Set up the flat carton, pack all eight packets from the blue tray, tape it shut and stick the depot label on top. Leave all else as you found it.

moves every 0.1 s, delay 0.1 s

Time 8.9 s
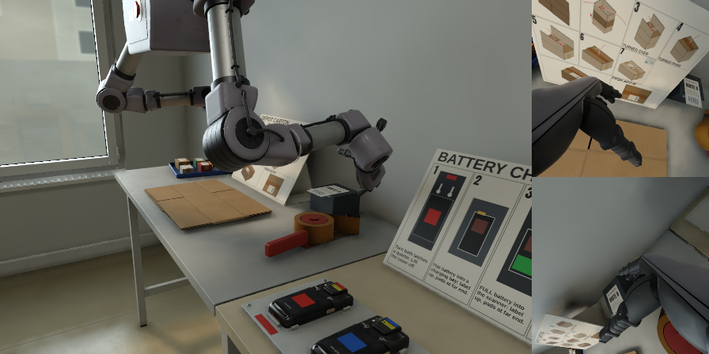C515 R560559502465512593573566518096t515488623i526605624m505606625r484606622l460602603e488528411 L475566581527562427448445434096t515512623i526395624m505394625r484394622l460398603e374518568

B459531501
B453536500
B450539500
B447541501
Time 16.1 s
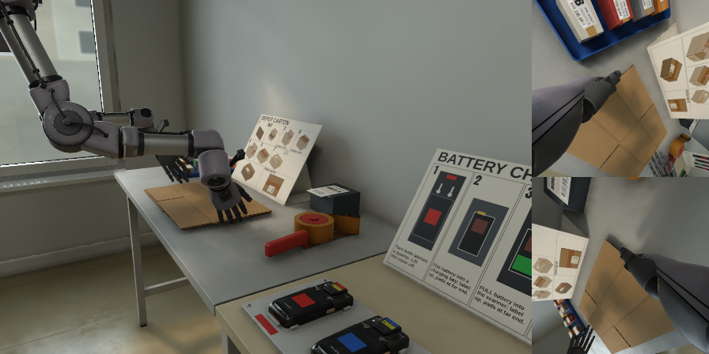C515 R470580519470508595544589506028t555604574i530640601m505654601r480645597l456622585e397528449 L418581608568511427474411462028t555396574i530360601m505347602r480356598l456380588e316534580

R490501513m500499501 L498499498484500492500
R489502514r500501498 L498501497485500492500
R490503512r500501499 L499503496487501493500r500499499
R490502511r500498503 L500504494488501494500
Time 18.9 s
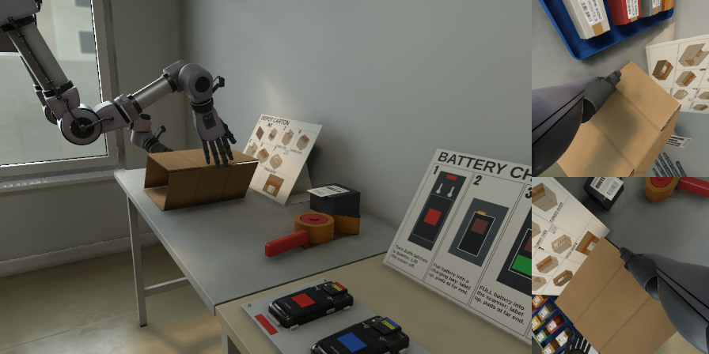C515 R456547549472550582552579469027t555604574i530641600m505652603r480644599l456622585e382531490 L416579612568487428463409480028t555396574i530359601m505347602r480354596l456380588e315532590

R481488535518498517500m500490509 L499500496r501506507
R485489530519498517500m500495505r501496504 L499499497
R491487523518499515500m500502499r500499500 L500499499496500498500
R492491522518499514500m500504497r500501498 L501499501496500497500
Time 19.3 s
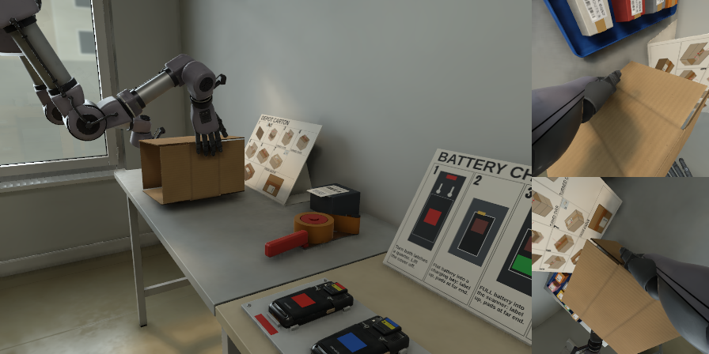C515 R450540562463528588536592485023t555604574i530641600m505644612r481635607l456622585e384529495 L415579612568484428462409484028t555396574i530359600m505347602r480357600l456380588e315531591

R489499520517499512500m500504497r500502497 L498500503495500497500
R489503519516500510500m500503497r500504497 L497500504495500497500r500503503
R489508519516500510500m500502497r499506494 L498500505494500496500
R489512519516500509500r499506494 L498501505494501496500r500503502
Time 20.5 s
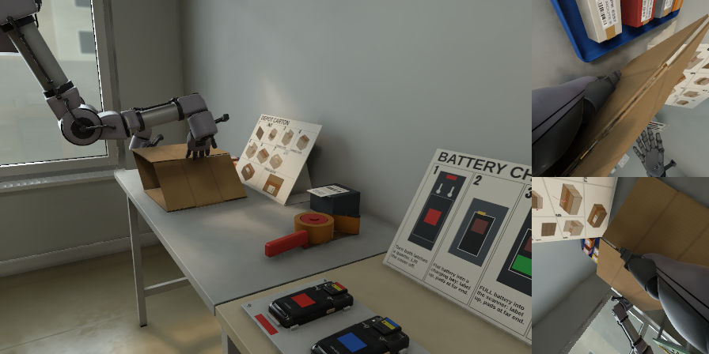C515 R441547578462471588505594534025t555604574i530641600m505647607r480645598l456622585e384531488 L412580617566467432453412498030t556396574i530356597m505347602r480357598l456380588e321527599

Rm500505493 Lt499500500r500502502
Rm500507492 Li500501499r500501501
Rm500507492r500500499 Li500500499l500498497
Rm500506495 Lt499500501i500499501r500501502
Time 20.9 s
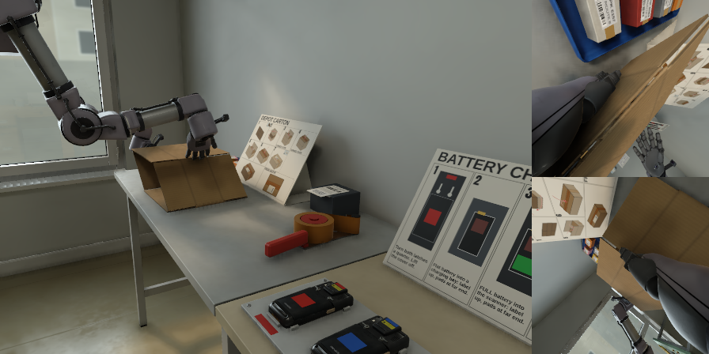C515 R441547578462470588505594534026t555604574i530641600m505649603r480645598l456622585e384531488 L412580617566467432453412498029t555396574i530357595m505346601r480356598l456380588e321527599

Ri500502497m500508493 Lt501500501i500500502r500501502l499498496
Rm500507495r500499501 Lr500500501l499498496
R498503501m500507494r500500501 Ll499498496
Lt501500500m500501501r500500499l499498495
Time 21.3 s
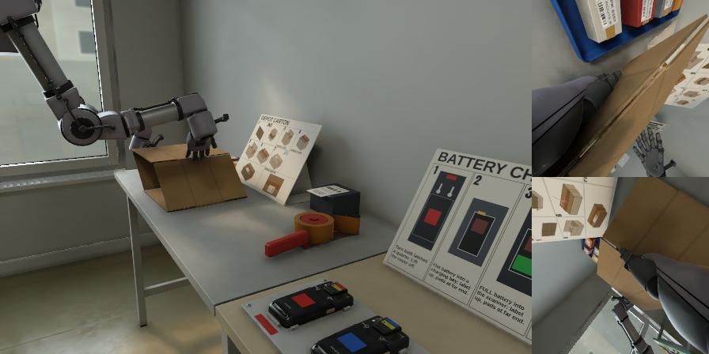C515 R441546578462471588505594534026t555604574i530640601m505650604r480644597l456622585e384531488 L412580617566467432453412498030t555396575i530356596m505346601r480355598l456379587e321527599

Rm500506495 Ll499497495
Rm500506494 Lm500501502r500501501
Lt499500500i500502502r500500499l500500501
Rm500509490 Lt501500500
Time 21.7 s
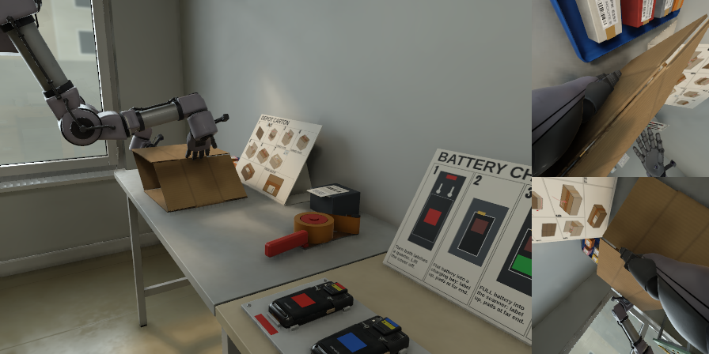C515 R441547578462471588505594533026t555604574i530640601m505649606r480645598l456622585e384531488 L412580617566467432453412498030t555396574i530356596m505346602r480356599l455376582e321527599

Rm500510488
Lm500502502r500499498
hold
Rm500510487 Lr500499497
Lt501501501i500502502m500500501r500499497
Rm500510487 Lr500499497
Lr500498495
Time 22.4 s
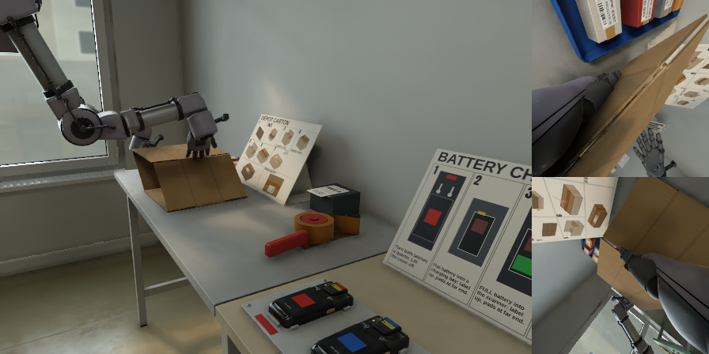C515 R441546578462471588505594534026t555604574i530640601m505651604r480645598l456622585e384531488 L412580617566467432454411498029t555396574i530357596m505346602r480356599l456377585e321527599

Rm500510487 Li500502503m500499499r500497494
Lr500497493
Lr500497494
Lt501500500m500501501r500498496
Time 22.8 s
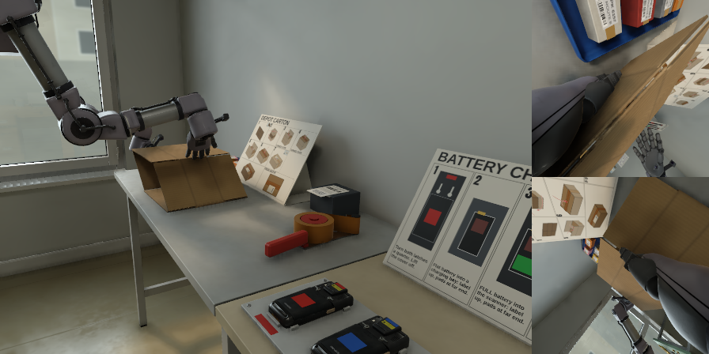C515 R441546578462471588505594534026t555604574i530640601m505651604r480645598l456622585e384531488 L412580617566466433453412499030t556396575i530356597m505346601r480355595l456377585e321527599

Rm500511487 Li500502502m500501500r500498497
L502498497500501499500m500501501r500498498
Rm500511486 Lt502501500m500501500r500498499
Rm500512483 Lt502501500i500503503m500502501
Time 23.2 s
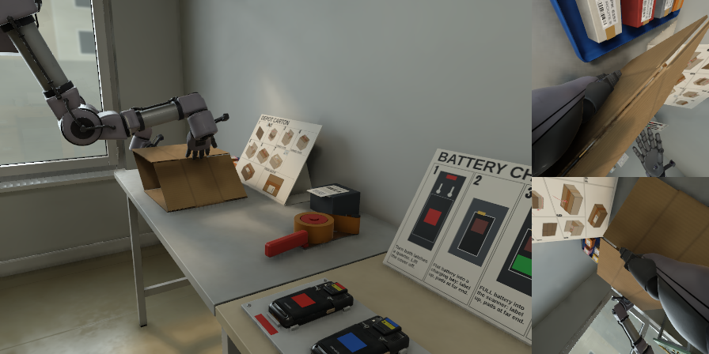C515 R441546578462471588505594534027t555604574i530640601m505651604r480645598l456622585e384531488 L412580617566466433453412499030t555396574i530356596m505346601r480355594l456377585e321526599

L502498496t501501500m500502502r500498499
Rm500512483 Lm500502502r500498499
Rm500511485 Lt501500500m500500501r500498500
Rm500511486 Lt502501500m500503503
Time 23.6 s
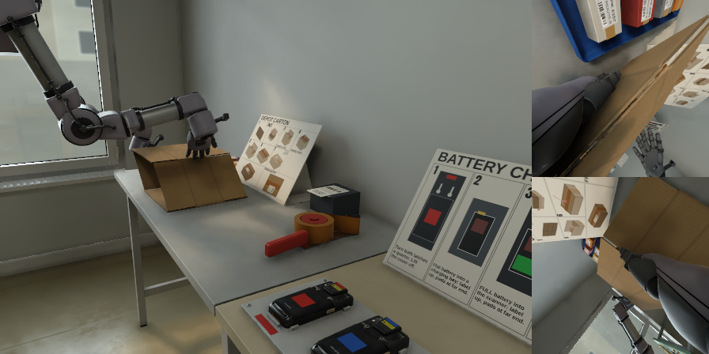C515 R441546578462470588505594534027t555604574i530640601m505651603r480645598l456622585e384531488 L412580617566466433453412499030t555396574i530356596m505346601r480355596l456377585e321527599

Rm500511487 Lt501500500i500503504
Rm500510487 Lm500502503r500499498
R497503500500499500500m500511484 Lm500503503r500500499
R500495495495499497500 Lr500499498
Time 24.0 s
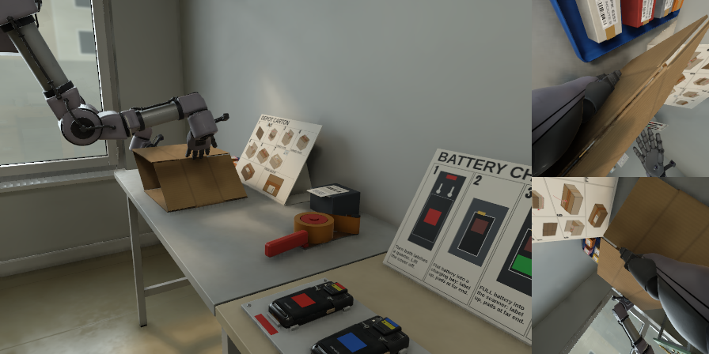C515 R441546578462470588505594534027t555604574i530640601m505652604r480645598l456622585e384531488 L412580617566466433453412499030t556396574i530356597m505346601r480355598l456377585e321527599

R503486490490500495500m500510485 Li500503503m500502502
R507480486487500493500m500506491 Lr500499500
R509481486486500492500m500500499 Lr500501501
R510485485486500491500m500494509 Lt499500500i500498498m500499499
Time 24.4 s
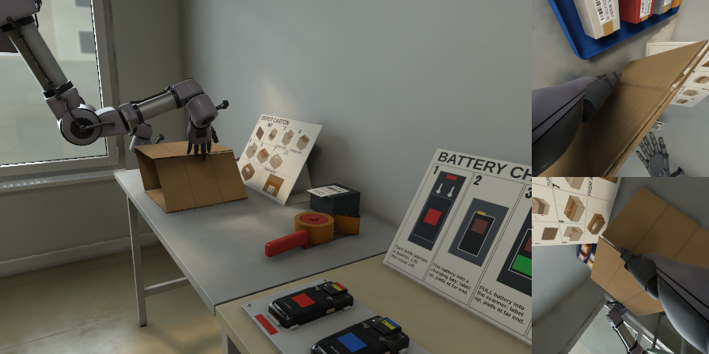C515 R443541574460486591513597520032t555604574i530640601m505662589r480645598l456622585e383531489 L413579616565466432453412499027t556396574i530359600m505348603r480354596l456377585e321527599

R511488483485500491500m500492511 Li500498497
R511492480484500491500m500494509
R512495479486500490500m500496504 L500499500501500499500i500499499m500499499
R513499476495499488500 L501496499506499496500
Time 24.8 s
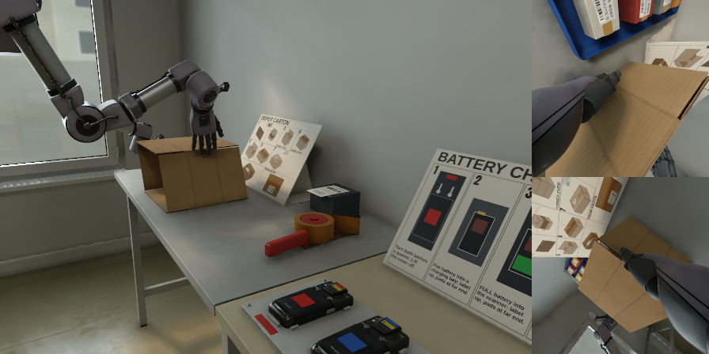C515 R447538567460511591525597500028t555604574i530640601m505655601r480645598l456622585e385530492 L413579616565466432452412499028t555396574i530358597m505347602r480356597l456377585e321527599

R516502473504498485500 L501492497511498493500
R515505470508498483500 L501490495514498491500
R514506471510498482500 L499490494515498490500
R509510474510499483500 L497493494515498490500
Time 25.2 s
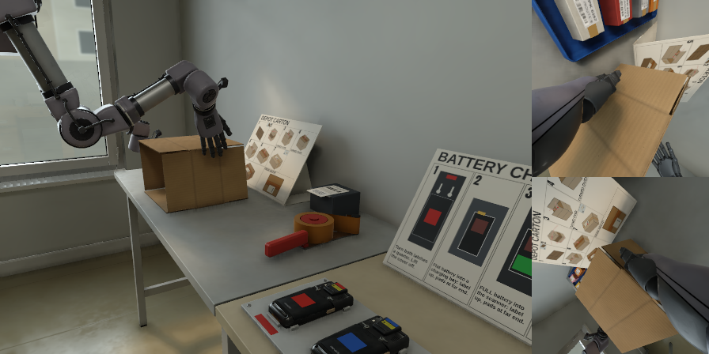C515 R453539556461515591545589504028t555604574i530640601m505653602r480645598l456622585e386532482 L413576614563470428444419484029t555396574i530357597m505347602r480356597l456377585e316529596

R504514476510499483500 L494496493515498490500
R497520478510499484500 L491498492515498490500
R494523481510498484500 L490500491515497491500
R490527484510498484500 L489501491515497491500
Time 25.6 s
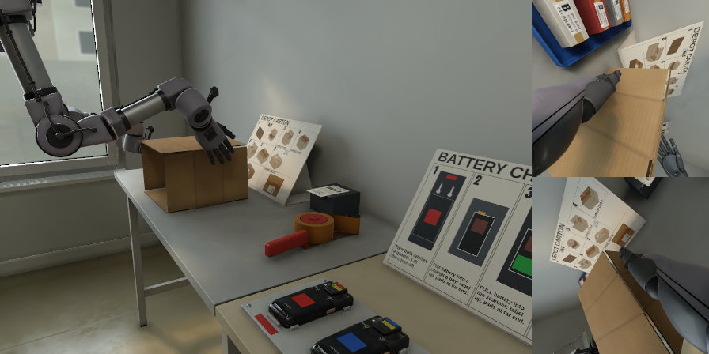C515 R454545547462511592564575518028t555604574i530641601m505653602r480645598l456622585e382535465 L411574612562478424434433466029t555396574i530357597m505347602r480356597l456377585e309532592

R488530484510499483500 L488502489515498490500
R485532485510499483500 L486503490515498490500
R485532486510498483500 L486503489515498490500
R485532486510498483500 L486504489515498490500
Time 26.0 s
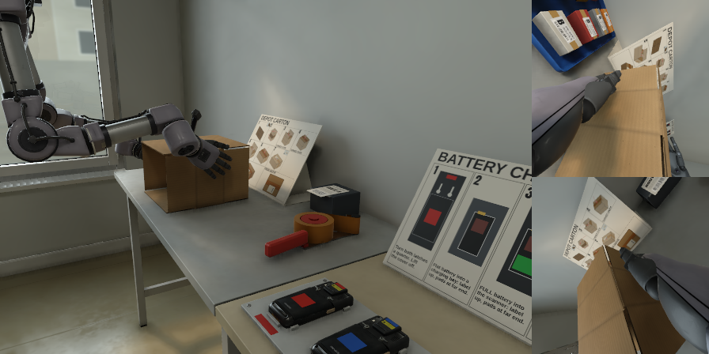C515 R449557541461507592579554529028t555604574i530641601m505653602r480645598l456622585e374536454 L406576607562487423428451451029t555396574i530357597m505347602r480356597l456377585e301533588

R485531486509498484500 L486504489515498490500
R485532486509498484500 L486505489515498491500
R485532486510498483500 L485505488515498491500
R486532485510498483500 L486504488515498490500
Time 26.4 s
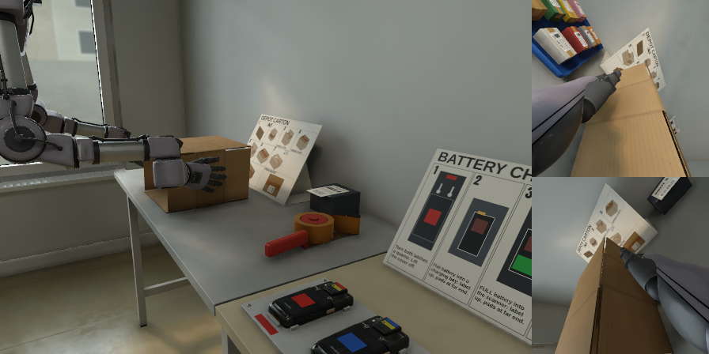C515 R443570535460504591588529538028t555604574i530641600m505653602r480645598l456622585e372535447 L400578603563496423425473440029t555396574i530357597m505347602r480356597l456377585e294534584

R487529486509499484500 L486504490514498491500
R491517491506499490500 L491503494509499494500
R496506497
hold
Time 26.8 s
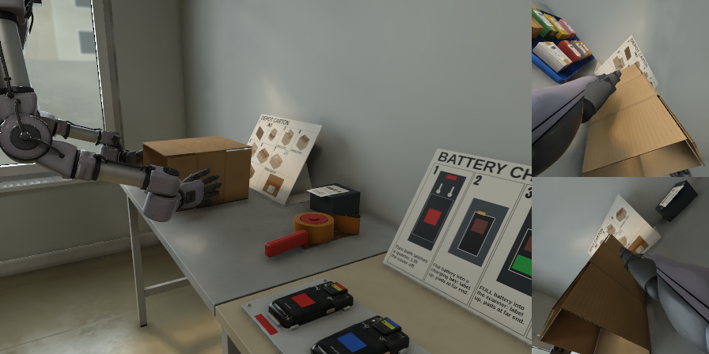C515 R438579531459501591591509541028t555604574i530641600m505653602r480645598l456622585e376534446 L395579599565502424424491435029t555396574i530357597m505347602r480356597l456377585e289534582

R501500501 L501500500500500500500
L500500500
hold
R500500500
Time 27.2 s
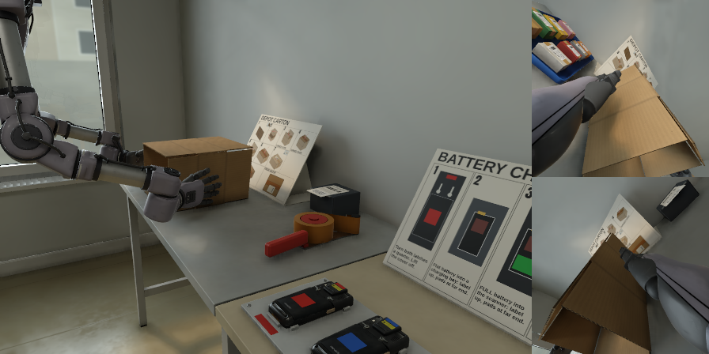C515 R439579531458501591591509541028t555604574i530641600m505653602r480645598l456622585e376534446 L395579599565502424424491435029t555396574i530357597m505347602r480356597l456377585e290534582

R499500502 L500500499
R492499510 L503499493
R485499521 L506499487
R481499527 L508499484
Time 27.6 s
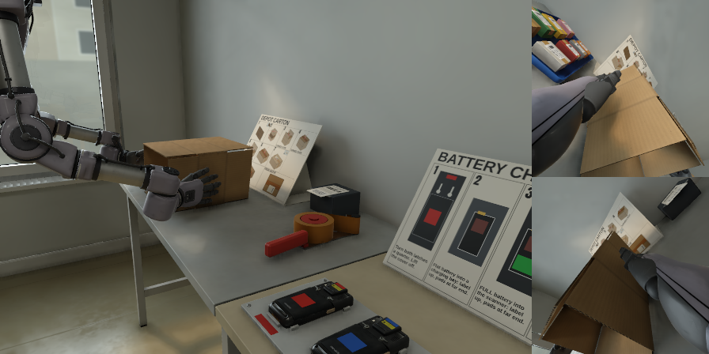C515 R437579533458501591591509541028t555604574i530641600m505653602r480645598l456622585e375534447 L396579597565502424424491435029t555396574i530357597m505347602r480356597l456377585e289534581

R482498527500500499500 L508499484
R482498526 L508498483
R482498525i500502497 L507498484
R488500516i500502496 L504499491
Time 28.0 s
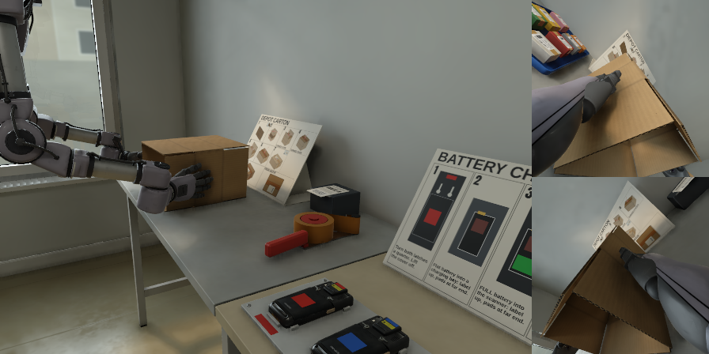C515 R429579544459501591591509541029t555604574i530643598m505653601r480645598l456622585e367536453 L400579591565502424424491435030t555396574i530357597m505345600r480354596l456377585e291535576

R495496508499499501500i500497503m500499502 L503496494499501501500m500503503r500501502
R499478504496497507500i500499500m500499502 L505478494495502506500m500503504r500501502
R501458505492496514500i500496503m500498503r500499501 L506458496491503512500m500504505r500502503
R503448506490496517500i500499500m500496505 L507448497489502516500m500505507r501504506
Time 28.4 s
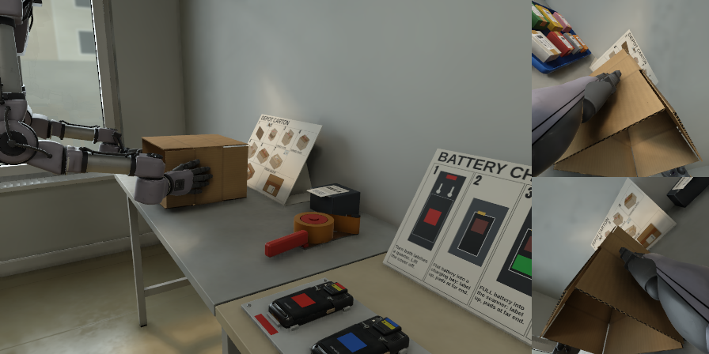C515 R428573546460503592591515539032t555604574i530645595m505657597r480646596l456622585e362537455 L400573590567503426427484434034t555396574i531354593m505341595r479351593l456377585e288536572

R507449507490496518500i500496503 L508449498488501516500i499504505m500506508
R509456507490495517500i500498500m500495506 L510455497488500516500i499505506m500507509r501505506
R511462507490494517500i500496502m500495507r500498502 L510461497487500516500i499505506m500508510
R511467508490494517500i500498500m500494507r500497503 L511466498487500516500i499506506m500509510r501504505
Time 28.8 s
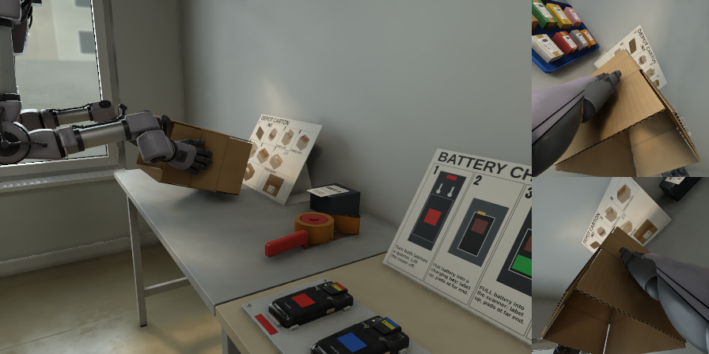C515 R431555548457507590583543536032t555604574i531645595m505657598r480646595l456622585e356537458 L402555590568508427436457436032t555396574i531355595m505343597r480353595l456377585e285536563

R513469509490494517500i500499498m500493509 L512469499487500515500i499505506m500509511r501505506
R513472510490493517500i500499499m500491510r500496504 L512472499487499514500m500510511r501505506
R514474510490493518500i500499500 L513475499486499514500i499504504m500510511r501505505
R515478511490493518500i500499502m500490511 L514478499486499514500i500503503m500509510
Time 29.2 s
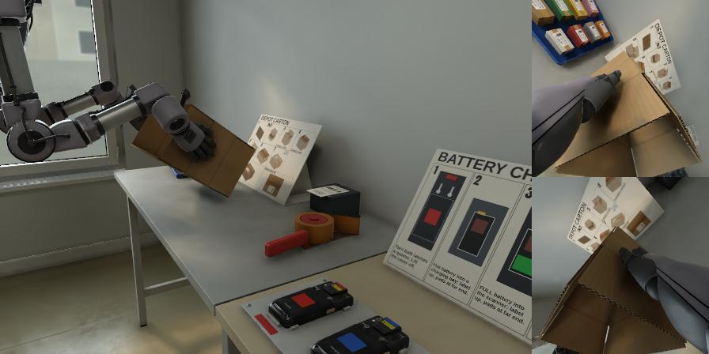C515 R437543550452512587569566530032t555604574i531644592m505657597r480646595l456622585e366537465 L406544591570511429452434442029t555396574i530358598m505345600r480355598l456377585e294537560

R515482512490493517500i500499503m500490512 L514481500486499514500m500509510r500503503
R514485513491493517500r500496504 L514485501485499513500r500503503
R514488514490493517500i500499503m500489512r500497504 L515488501485499513500m500508508
R514492515490493517500i500498503m500490511 L515491502484499513500i500501501m500507507
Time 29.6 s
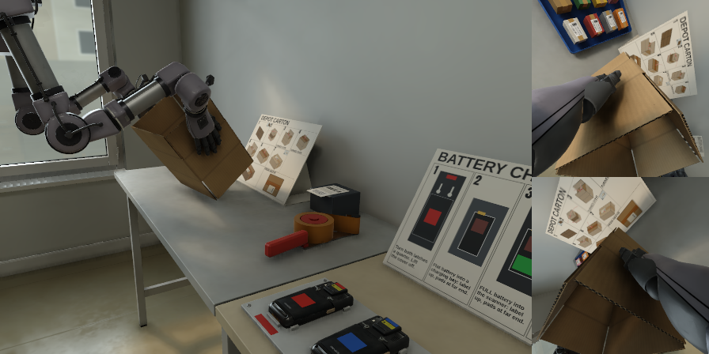C515 R444537553444515582551584520031t555604574i530644594m505657598r480645596l456622585e383534474 L410537593571515431472416453029t555396574i530359599m505346601r480356598l456377585e307537563

R515494516490494517500i500498503m500490511 L516494503484499513500
R514498516490494518500i500498503m500489512r500496505 L515498504484499512500i500500501m500509509
R513502517489495518500i500498503m500488512 L516503505484499512500i500500501m500510510
R512510517489496517500i500498504m500488513 L516509506483499512500i500501500
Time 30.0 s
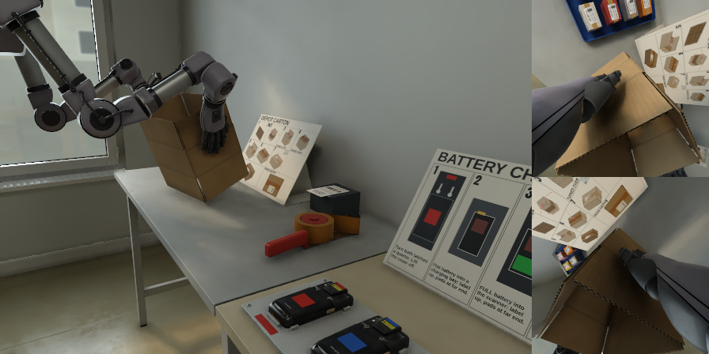C515 R451536557437516576531595505031t555604574i530644595m505656599r480645597l456622585e398527485 L415536596571517431493405469030t555396574i530358598m505345600r480356598l456377585e319536570

R512517517489497517500i500497504m500487513 L516515506483499512500i500500499r500503503
R511523518489497518500m500486513 L516522507483500512500m500511511
R509523517490498517500i500499502m500486513 L516524507484500511500
R503516513495499511500i500498502 L512516503488500506500r500503503
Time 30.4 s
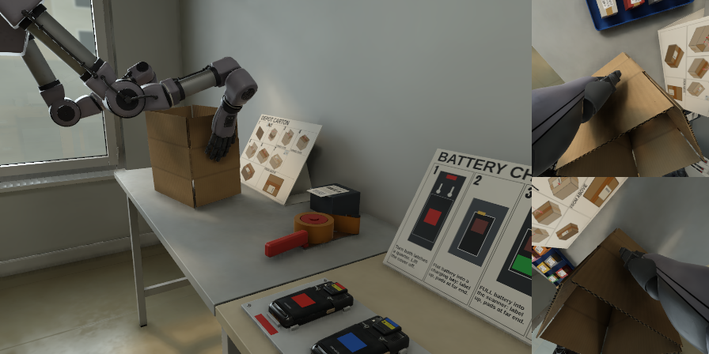C515 R457543562431517570511599487029t555604574i530643597m505654601r480644599l456622585e410515496 L420543600569518430513402488029t555396574i530358599m505346601r480356598l456377585e326532579

R499507506m500486513 L505506499493500500500i500499498m500511511r500503504
R501500493504500502500m500486513r500498502 L493499502498500495500
R508495483507500499500m500486513r500499501 L483495509501500493500i500499497m500511511
R511485475510501495500i500501500m500487511r500501498 L477485512504500490500i500497495r500501501
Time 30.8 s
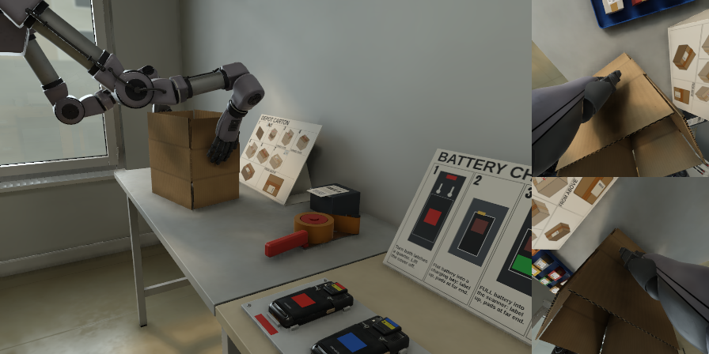C515 R459546562430516569507598484025t555604574i530641599m505648607r480642601l456622585e415510499 L419546603568517429516402492026t555396574i530359600m505350605r480358601l456377585e328531583

R511474471512501492500i500502498m500493506r500503497 L473474511508500488500i500497496m500505505r500498497
R506467470512500489500m500508494 L471467507510500487500m500493494r500497496
R504464473512499488500m500511491 L473464505511500487500m500491491
R501475483509499492500m500510491 L483475502507500491500
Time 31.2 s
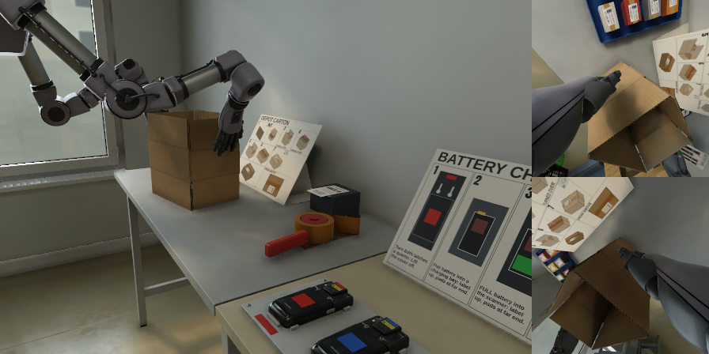C515 R463535551432515572520598499024t555604574i530643597m505643612r480645598l456622585e414516487 L408535606571515431501402480025t555396574i530359600m505353609r480356598l456377585e312532589

R500489493m500507492 Lm500496495
Rm500505495
hold
hold
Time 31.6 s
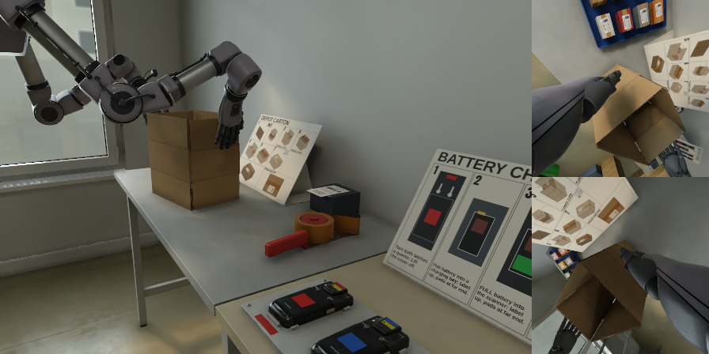C515 R463530548432514572525597504029t555604574i530643597m505653602r480645598l456622585e414518480 L406530607571514431495403476028t555396574i530359600m505347602r480356598l456377585e304532592

hold
R502500500
hold
R501500499
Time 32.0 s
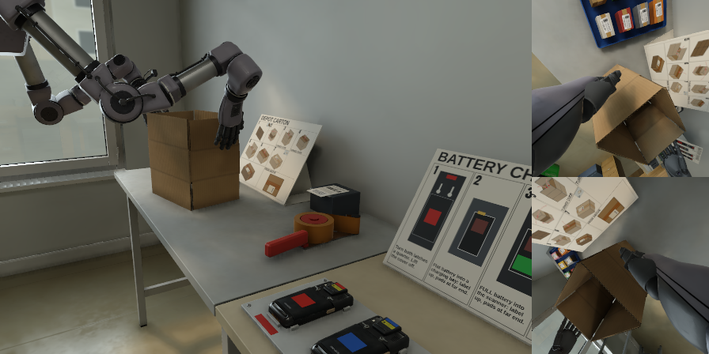C515 R463530548432514572524597505029t555604574i530643597m505654602r480645598l456622585e414518480 L405530607571513431495403476028t555396574i530359600m505347602r480356598l456377585e304532593

hold
hold
hold
R499502496503493491500 L494503502509508497500
R498504492507486482500 L488506503518515494500
